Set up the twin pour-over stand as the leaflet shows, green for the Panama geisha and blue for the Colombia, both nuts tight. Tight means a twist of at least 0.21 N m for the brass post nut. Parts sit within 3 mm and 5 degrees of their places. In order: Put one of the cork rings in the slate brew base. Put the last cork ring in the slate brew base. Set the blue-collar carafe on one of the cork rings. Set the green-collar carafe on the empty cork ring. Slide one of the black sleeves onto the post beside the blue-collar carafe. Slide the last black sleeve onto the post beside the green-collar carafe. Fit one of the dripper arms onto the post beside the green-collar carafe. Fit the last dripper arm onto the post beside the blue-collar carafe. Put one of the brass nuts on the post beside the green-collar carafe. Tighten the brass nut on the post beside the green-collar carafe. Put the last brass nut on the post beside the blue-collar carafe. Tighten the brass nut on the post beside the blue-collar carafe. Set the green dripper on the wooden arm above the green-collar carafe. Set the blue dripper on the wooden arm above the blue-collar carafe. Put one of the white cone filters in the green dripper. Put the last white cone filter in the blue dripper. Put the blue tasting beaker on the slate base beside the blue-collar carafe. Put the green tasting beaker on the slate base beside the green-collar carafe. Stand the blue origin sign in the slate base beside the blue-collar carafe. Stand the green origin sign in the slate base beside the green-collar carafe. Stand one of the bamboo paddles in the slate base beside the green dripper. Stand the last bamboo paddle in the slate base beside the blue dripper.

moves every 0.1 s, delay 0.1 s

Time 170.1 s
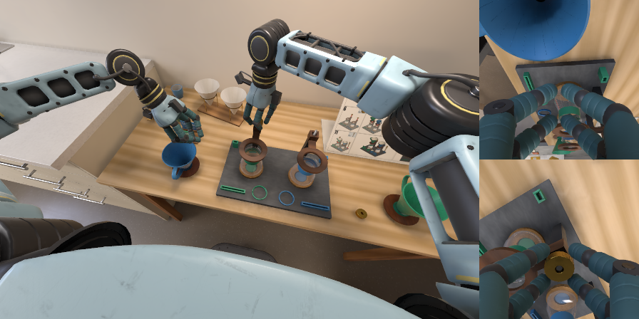C558 R514594347500600500546500589018t519483631i519517631m481517631r481483631e569541293 L471598333553584488526498597003t519510631i519490631m481490631r481510631e386546286 E512557

R501499498500423500500 L560525503493494479500
R501499499500423500500 L550520500495495484500
R500499499500423500500e495500501 L539514498497497490500
R500499499500423500500 L529509497499498494500
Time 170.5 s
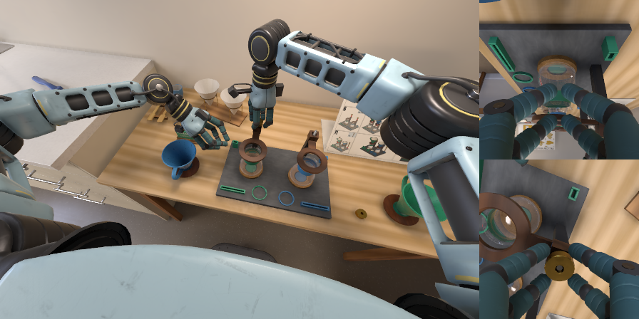C558 R514594347500600500475500597018t519483631i519517631m481517631r481483631e569541293 L486604333568572485521500598003t519510631i519490631m481490631r481510631e391548293 E512557

R501499498500423500500 L521506496
R501499498500423500500 L513503496
R501499498500423500500 L508502497
R501500499500423500500e497502501
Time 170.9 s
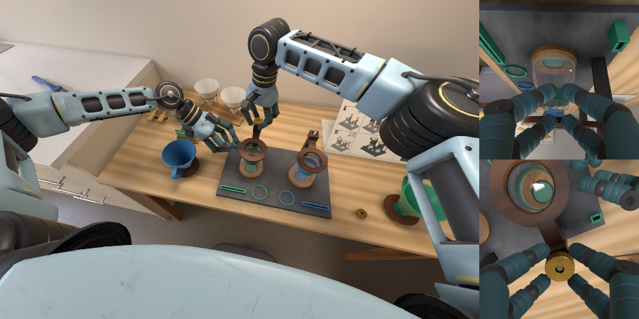C558 R514593347500600500412500548018t519483631i519517631m481517631r481483631e569541293 L492606333570570485520500598003t519510631i519490631m481490631r481510631e394550296 E512557

R501500499500423500500
R501499499500423500500
R501499499500423500500e498500500
R501499499500423500500
